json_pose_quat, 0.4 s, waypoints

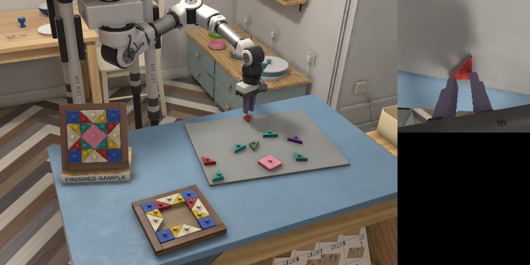R 459 438 57, -1 0 -100, 29 -96 0, 20. Base. Camera 1786 -343 936, -77 33 -54, 39 92 1
{"arm": {"position": [0.459, 0.438, 0.057], "rotation": [0.001, 0.989, 0.145, -0.003], "gripper": 0.020}, "base": [0.000, 0.000, 0.000]}

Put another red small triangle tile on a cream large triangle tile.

{"arm": {"position": [0.460, 0.437, 0.037]}}
